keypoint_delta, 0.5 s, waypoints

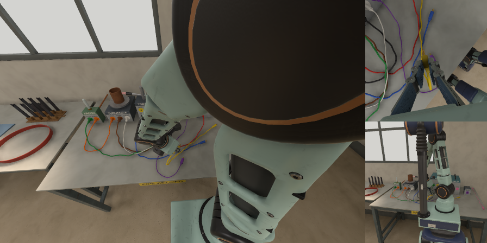R -35 538 328, 25 90 35, 83 -1 -56, 14. Base. Head -4 46. Camera 1481, 0 72 70, 100 0 0

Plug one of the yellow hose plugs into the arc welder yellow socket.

R485497586474500499457501528 B500500500 E501500
